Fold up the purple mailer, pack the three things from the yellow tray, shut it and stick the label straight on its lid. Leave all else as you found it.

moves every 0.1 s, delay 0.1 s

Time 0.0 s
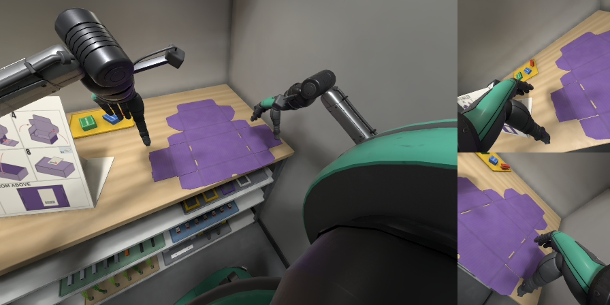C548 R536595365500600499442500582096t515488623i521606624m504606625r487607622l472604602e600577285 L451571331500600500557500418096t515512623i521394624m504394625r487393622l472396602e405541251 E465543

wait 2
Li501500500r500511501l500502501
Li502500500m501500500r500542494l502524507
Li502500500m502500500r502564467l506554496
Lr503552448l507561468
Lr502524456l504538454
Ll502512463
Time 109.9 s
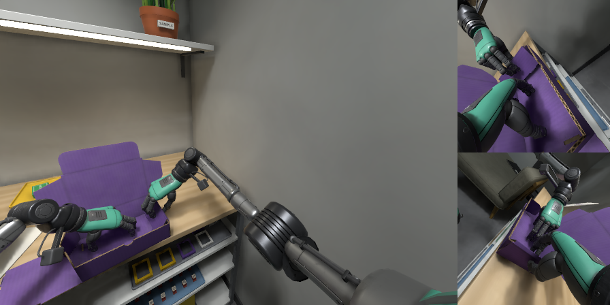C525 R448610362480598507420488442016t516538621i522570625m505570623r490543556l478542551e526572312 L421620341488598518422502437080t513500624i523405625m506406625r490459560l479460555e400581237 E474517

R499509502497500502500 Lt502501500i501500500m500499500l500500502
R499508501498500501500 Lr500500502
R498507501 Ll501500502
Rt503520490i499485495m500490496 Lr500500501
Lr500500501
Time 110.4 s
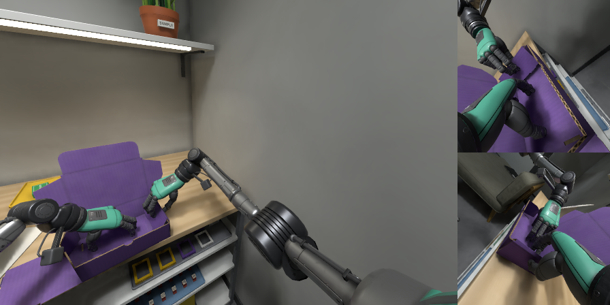C525 R449610362477597503420483442016t516540621i523571625m506571624r490543556l478542551e526571312 L421620341488598518422503437081t513501624i523405625m506405625r490459563l479460558e400581237 E474517

hold
Lm500499500
hold
R498506501499499500500 Lr500500501
R499507501497499503500
R499507501495499506500
R499508501494498508500
R499508501494498508500
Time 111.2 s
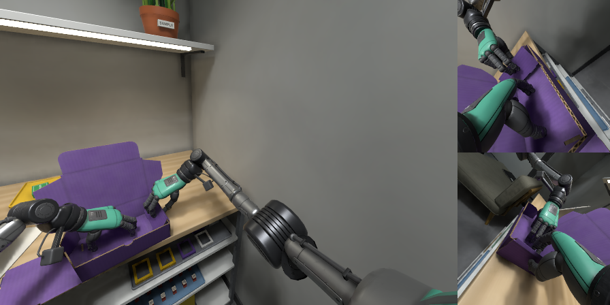C525 R449610362472596499422477442015t516541620i523571625m506571624r490543556l478542551e526571312 L421620341488598518422503437081t513501624i523405625m507404625r490459565l479461558e400581237 E474517

Rt503518493
hold
hold
R498506500497499503500
R498506500495498506500
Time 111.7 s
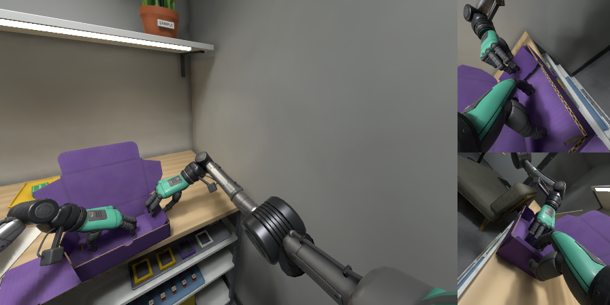C525 R449610362465593495425468442014t516542620i523571625m506571624r490543556l478542551e525569313 L421620341488598518422503437081t513501624i523405625m507404625r490459565l479461558e400581237 E474517

R498505500495498506500
R498504499496499505500e486473501
R498504498e490481500
Re495493499
hold
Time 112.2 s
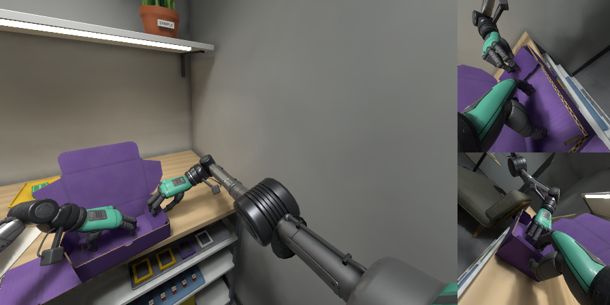C525 R449610362457589488429458443014t516542620i523571625m506571624r490543556l478542551e520558314 L421620341488598518422503437081t513501624i523405625m507404625r490459565l479461558e400581237 E474517

hold
R496505500501500497500t503513495i499487497m500491497e511524498
R496505499504501494500t502505499i500491498m500495498e519540497
R496505498505502492500t500498501i500495499m500499499r499501499e517532496
R495506497506502490500t500494503i500497500m500501500e510517497
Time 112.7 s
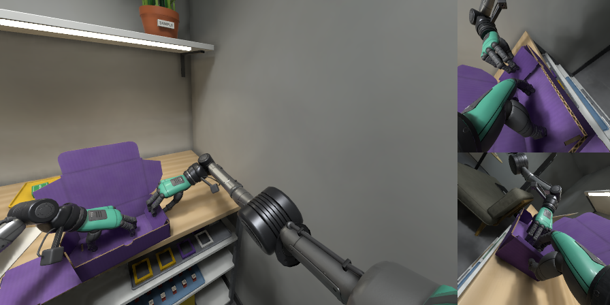C525 R449610362461592491427463442014t516542620i523571625m506571624r490543556l478542551e524566313 L421620341488598518422503437081t513501624i523405625m507404625r490459565l479461558e400581237 E474517

R495508497508502488500t500493503i500498500m500502501
R495507498509502487500i500499500m500503501
R496506499509503486500t501501500i500498500m500501501r500499501
R497505500509503486500i500498500r500499502l501499501
R497505500509503487500t501502499i500498500r500499503l501499502
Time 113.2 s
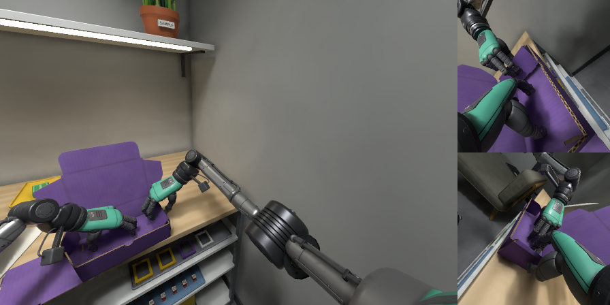C525 R448612361482598507419489442024t515533624i523572625m506574624r490543556l478542551e527571312 L421620341488598518422502437081t513500624i523405625m507404625r490459565l479461558e400581237 E474517

R497505500509502487500t501501500i500499500m500501500r500499503l501499503
R497506500509502486500t501501500
R498506501506502490500t501501500r500499502l500499502
hold
Rr500499502l500499501
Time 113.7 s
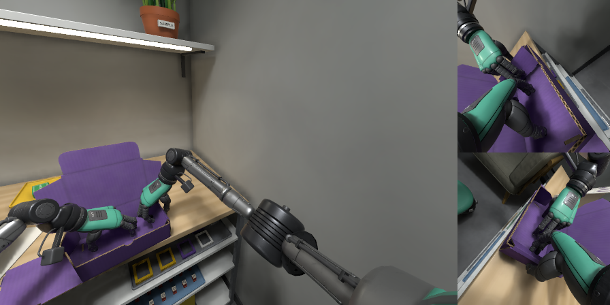C525 R448613361503598522417515446027t516532624i524573625m506574625r490542560l479541554e525570312 L421620341488598518422502437081t513500624i523405625m507404625r490459565l479461558e400581237 E474517

R501505503501500499500l501500501
hold
hold
hold
R502505504t501508498i499497500m500499500r500500501l500500501
R503505504
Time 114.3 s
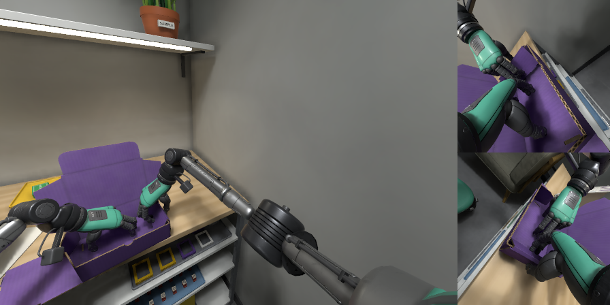C525 R448613361504597523418516446027t516532624i524573625m506575625r490541562l479540555e525570312 L421620341488598518422502437081t513500624i523405625m507404625r490459565l479461558e400581237 E474517

R503505505
Rt501505499i500495500m500498500
Rm500497500
hold
Ri499494499
R502505504499500500500
R503505504496499505500
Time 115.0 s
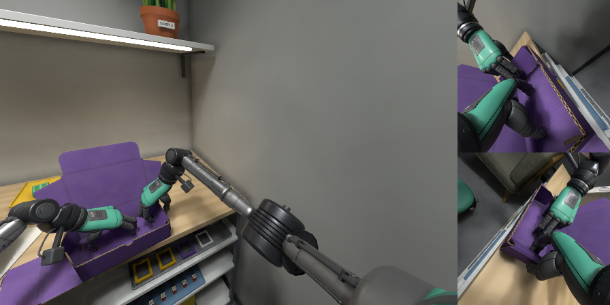C525 R448612361504597522418516446026t516534624i524574626m506575625r490541562l478540556e525570312 L421620341488598518422502437081t513500624i523405625m507404625r490459565l479461558e400581237 E474517

R504504505492498511500
R505503505490498514500
R504502505490498513500t500505498
R503501504494498508500t501505498i499493499m500497499
Rt501506498i499492499m500496499r500500499
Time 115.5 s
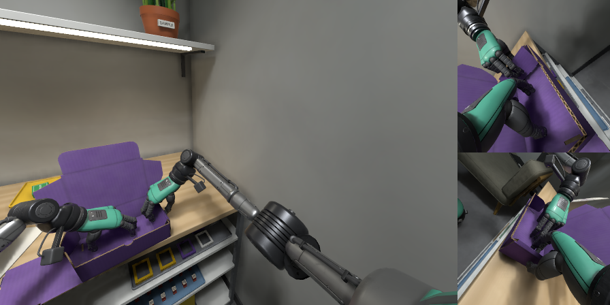C525 R449613361484598509419492442024t516536623i524574626m506575626r490541562l478540556e527572312 L421620341488598518422502437081t513501624i523405625m507404625r490459565l479461558e400581237 E474517

Rt501506498i499491499m500495499l501500499
Rt501507498m500495499
R501500502499500501500t501508497i499490498m500495499
R501500503496500505500t501510497i499490498m500494499r500501499
R502499503494499509500t501511496i499489498m500494498l500500499
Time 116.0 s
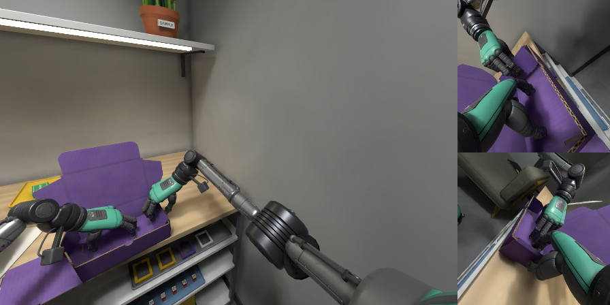C525 R449613362481598506420489442022t516537623i523573626m506574625r490541562l479540556e527571312 L421620341488598518422502437081t513501624i523405625m507404625r490459565l479461558e400581237 E474517

R502498503493498511500t501512496i499489498m500493498
R502498503492498511500t501514495i499489498m500493498r500500499
R501498502495498507500t502515494i499488497r500500499
Rt502516494i499488497m500493498l500501499
Rt502517493i499487497m499492498r500500499
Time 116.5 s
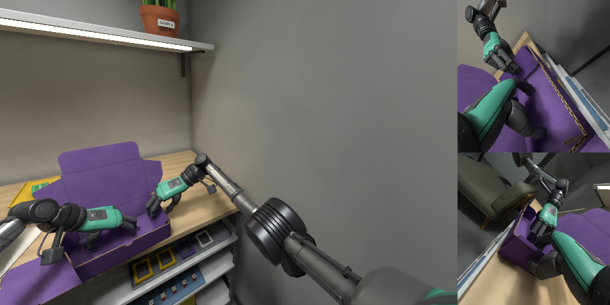C525 R449612362466594495425469442019t516538623i523571626m507572625r490541560l479540555e526569312 L421620341488598518422502437081t513501624i523405625m507404625r490459565l479461558e400581237 E474517

Rt502518492
Rt502520492i499487497m499492498r500501499 L498508499
Rt502521491i499486497m500491497r500501499l501500499 L498498499
R500498501t502522490i499486496 L498487499
Rt503523490i498485496m500490497r500500499 L499477499t501502500r500501501l500500501
